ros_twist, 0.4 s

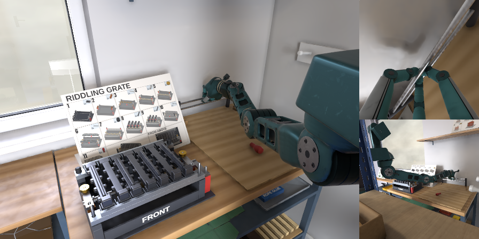R 868 5 91, 69 24 -69, -65 -22 -73, 0, tips 0 -9 149, 5 3 151, -5 3 151. Base. Camera -205 324 562, 87 -15 -46, -18 -98 -1

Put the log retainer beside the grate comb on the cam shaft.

twist: {linear: {x: 0.001, y: 0.001, z: 0.078}, angular: {x: 0.00, y: 0.00, z: 0.00}}
gripper: {position: 0.027}
thumb: {thumb_x: 0.000, thumb_y: 0.000, thumb_z: 0.000}
index: {index_x: 0.000, index_y: 0.000, index_z: 0.000}
middle: {middle_x: 0.000, middle_y: 0.000, middle_z: 0.000}
cmd_vel: {linear: {x: 0.000, y: 0.000}, angular: {z: 0.000}}
